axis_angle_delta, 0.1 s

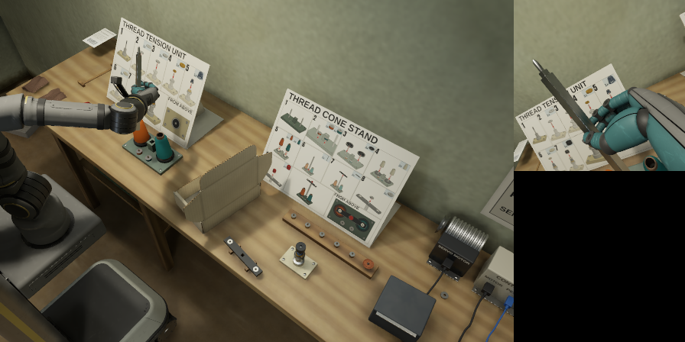R 452 -45 298, 28 91 -32, 90 -36 -26, 7, tips 14 29 104, 20 49 105, 6 48 105. Base. Camera -97 -900 1108, 49 39 -78, 62 -78 0

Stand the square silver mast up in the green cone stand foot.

position: 0.0 0.0 0.0; rotation: 0.44 -0.58 0.69 0.7; gripper: 0.0; thumb: 0.3 1.5 -0.5; index: -0.1 -0.6 -0.3; middle: -0.1 -0.8 -0.4
